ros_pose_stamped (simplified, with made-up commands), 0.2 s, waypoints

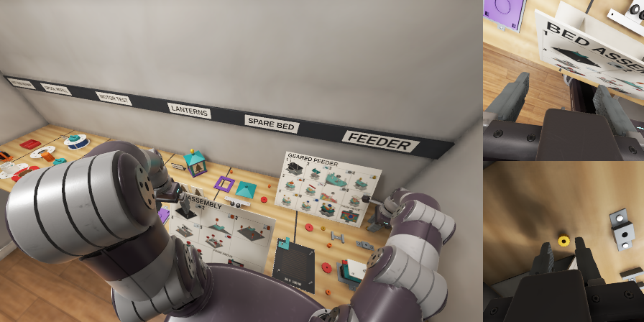R 532 -461 842, -1 -1 -100, -97 25 0, 33. L 236 348 1072, 1 1 -100, 21 -98 -1, 94. Base. Camera 21 24 1586, 69 22 -69, 30 -95 0
right_pose: {position: {x: 0.5322, y: -0.4609, z: 0.8421}, orientation: {x: 0.612, y: -0.791, z: 0.002, w: 0.005}}
right_gripper: {position: 0.0333}
left_pose: {position: {x: 0.2359, y: 0.3479, z: 1.0718}, orientation: {x: -0.994, y: -0.107, z: -0.004, w: 0.004}}
left_gripper: {position: 0.0940}
base: {forward: 0.0000, left: 0.0000, turn_left: 0.000}

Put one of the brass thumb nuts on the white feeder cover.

right_pose: {position: {x: 0.5322, y: -0.4615, z: 0.8219}, orientation: {x: 0.612, y: -0.790, z: 0.003, w: 0.004}}
left_pose: {position: {x: 0.2359, y: 0.3476, z: 1.0719}, orientation: {x: -0.994, y: -0.107, z: -0.004, w: 0.004}}
base: {forward: -0.0001, left: 0.0000, turn_left: 0.000}
